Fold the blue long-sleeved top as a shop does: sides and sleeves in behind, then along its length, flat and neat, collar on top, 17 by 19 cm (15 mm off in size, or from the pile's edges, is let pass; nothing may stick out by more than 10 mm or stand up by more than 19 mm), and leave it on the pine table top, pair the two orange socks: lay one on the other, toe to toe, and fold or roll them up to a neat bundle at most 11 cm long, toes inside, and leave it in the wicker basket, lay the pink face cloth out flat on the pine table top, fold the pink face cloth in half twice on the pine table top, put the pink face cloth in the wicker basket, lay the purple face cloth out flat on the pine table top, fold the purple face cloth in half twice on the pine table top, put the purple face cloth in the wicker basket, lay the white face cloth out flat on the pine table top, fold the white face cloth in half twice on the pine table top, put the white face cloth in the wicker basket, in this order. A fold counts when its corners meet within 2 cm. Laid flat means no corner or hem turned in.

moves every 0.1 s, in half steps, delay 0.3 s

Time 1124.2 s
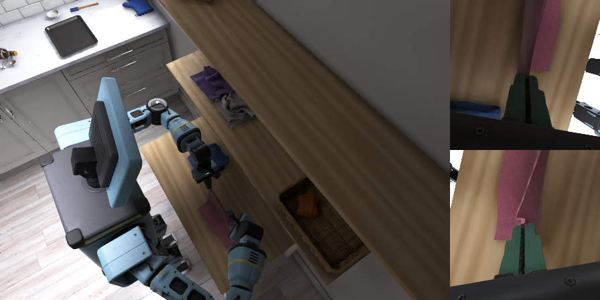C559 R499816343474590535556484581003e489746253 L472816388511595472415494448003e414765462

R525542517493492483500e519506536 L525542517511500502500
R522542513491492481500e516508533 L522542513513498501500
R519544509491492481500e514510529 L518542511513498501500
R516536508494492482500e510508525 L517534510512500499500
R508520504497494490500 L509520506507500500500
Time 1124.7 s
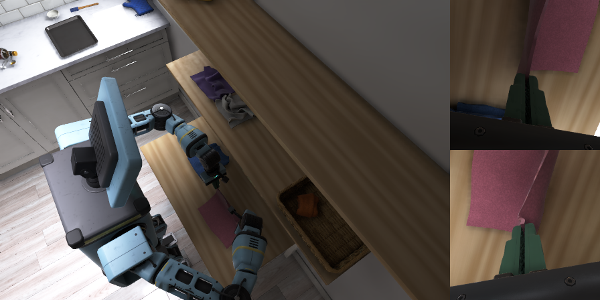C559 R507828348487596526547483587003e495748264 L480828393509598482415499448003e418768456

R501508502 L501508502
R500500500
hold
hold
R491502487504492495500 L485504486505496489500
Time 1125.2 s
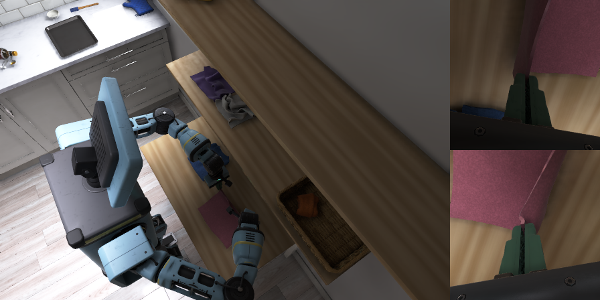C559 R510835350495597522541482589003e497749269 L483834395509599489415502447003e420770452

R480506475509484489500 L470508472509490481500
R475510469512482486500 L462510465507492480500e492504506
R476514470513482488500 L464512467509494481500
R477520472512484489500 L465518469508496484500
R477524472510486490500 L468526469508498484500
R478524474510488490500 L470526472509500486500
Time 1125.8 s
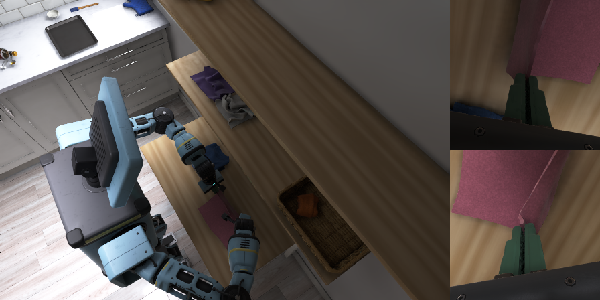C559 R507836346500596527531474592003e494750262 L478836390520598494419514444003e419771453

R477526475510488490500 L472528471509500486500
R478528477510488490500 L473528473508500487500
R481528477511488492500 L474528474508500487500
R483526480510488493500 L477526479508500487500
R483526483509490491500 L480526483508500487500
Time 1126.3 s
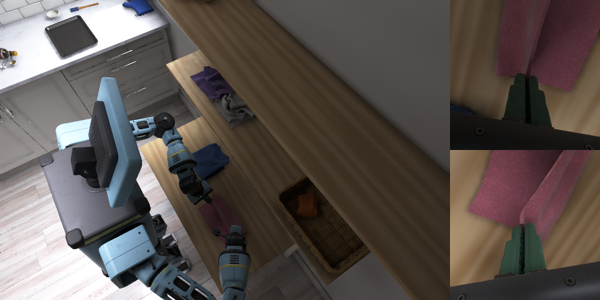C559 R500842338504593537515463591003e488753252 L469842382535594503423530444002e419776449

R485522486507492492500 L481524484506500491500
R488520487506492495500 L482524486504500492500
R489520488506494495500 L486520488504500492500
R490518490505494496500 L489518491505500494500e504508485
R495508494503496498500 L494510495e506502491
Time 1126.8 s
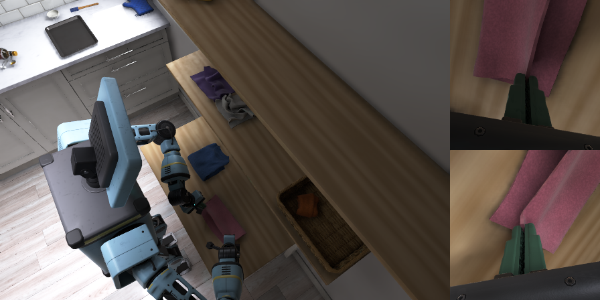C559 R495850333507589546503454589003e483755247 L463850376545589509427542446002e418783444

hold
hold
hold
hold
hold
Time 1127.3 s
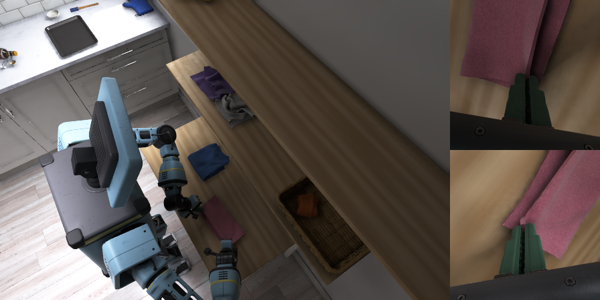C559 R493853331507587549498451587003e482756245 L460853374549587512429547448002e419786441

L498500501
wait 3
R500500497500500500510 L497500500500500500510
R500500493 L496500498
R500498493 L495498496
R500498493500500500507 L494496495500500500507
R500498493 L492498496
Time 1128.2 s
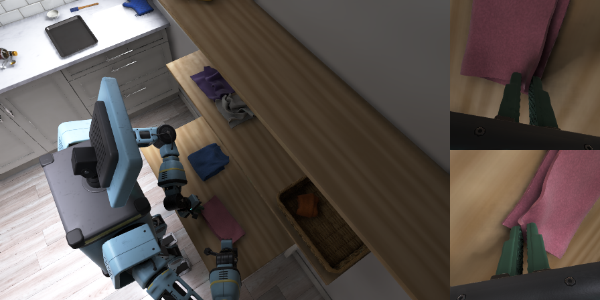C559 R494853330507587549498451587013e481756245 L460853374548587512429547447012e418786441

R500498493500500500506 L492498496500500500506
R500498493 L495498496
R500498493 L495498496
hold
R499500498
